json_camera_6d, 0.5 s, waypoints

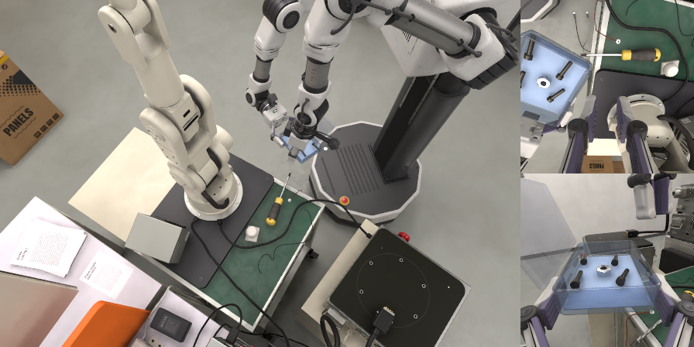R 114 -119 1160, 57 73 -37, -82 53 -21, 87. L 101 -58 1051, -12 46 88, -39 79 -47, 22. Camera 1174, -5 -43 -90
{"right": {"position": [0.114, -0.119, 1.160], "rotation": [-0.043, -0.423, -0.905, -0.820, 0.532, -0.210], "gripper": 0.087}, "left": {"position": [0.101, -0.058, 1.051], "rotation": [0.912, 0.400, -0.090, -0.393, 0.791, -0.468], "gripper": 0.022}}

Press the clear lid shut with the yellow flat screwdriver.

{"right": {"position": [0.114, -0.119, 1.160], "rotation": [-0.045, -0.424, -0.905, -0.820, 0.533, -0.209], "gripper": 0.070}, "left": {"position": [0.068, 0.012, 1.053], "rotation": [0.984, -0.171, 0.051, 0.174, 0.856, -0.487], "gripper": 0.060}}
